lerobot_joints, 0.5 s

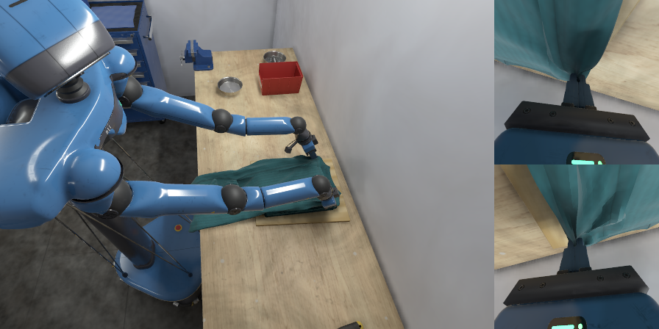R joints -5 60 32 5 -62 5, 834 -131 958, 48 13 -87, -2 99 13, 3. L joints -7 59 32 4 -62 9, 832 116 955, 48 -11 -87, -2 99 -14, 4. Torso joints 668. Base. Camera 372 -625 1991, 11 57 -81, 99 -15 3
{"right_j1.pos": -5.0, "right_j2.pos": 59.8, "right_j3.pos": 31.5, "right_j4.pos": 5.4, "right_j5.pos": -62.3, "right_j6.pos": 4.7, "right_grip.pos": 3, "left_j1.pos": -6.6, "left_j2.pos": 59.3, "left_j3.pos": 32.2, "left_j4.pos": 3.6, "left_j5.pos": -62.1, "left_j6.pos": 9.0, "left_grip.pos": 4, "t1.pos": 668.3, "forward.pos": 0.0, "left.pos": 0.0, "turn_left.pos": 0.0}

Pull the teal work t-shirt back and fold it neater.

{"right_j1.pos": -5.0, "right_j2.pos": 60.3, "right_j3.pos": 30.4, "right_j4.pos": 5.4, "right_j5.pos": -61.7, "right_j6.pos": 4.6, "right_grip.pos": 0, "left_j1.pos": -6.6, "left_j2.pos": 60.3, "left_j3.pos": 30.0, "left_j4.pos": 3.6, "left_j5.pos": -60.9, "left_j6.pos": 8.9, "left_grip.pos": 2, "t1.pos": 668.4, "forward.pos": 0.0, "left.pos": 0.0, "turn_left.pos": 0.0}
